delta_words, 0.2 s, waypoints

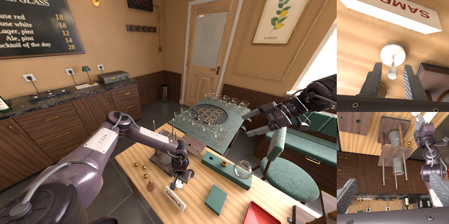R 343 314 380, -66 71 25, -35 0 -94, 110. L 64 703 338, 6 99 11, -86 0 50, 32. Base. Head 30 33. Camera 767, 0 55 84, 100 0 0

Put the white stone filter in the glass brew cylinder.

R right 0 L up 1 away 1 tipaway 0 B500500500 E500500
